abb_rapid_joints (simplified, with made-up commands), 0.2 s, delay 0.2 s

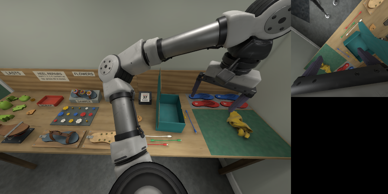R joints -27 113 53 114 55 111 -70, 508 -208 428, 5 -1 -100, 52 85 2, 110. Torso joints 665. Base. Camera 253 5 663, 74 5 -67, 6 -100 0
MoveAbsJ [-26.7,112.6,52.6,114.4,54.7,110.8,-70.3], v10, fine, tool0;
g_MoveTo 110.0;
Set_torso [665.4];
Set_base [0.0,0.0,0.0];

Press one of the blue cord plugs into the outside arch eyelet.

Set_base [-7.1,-15.7,1.4];
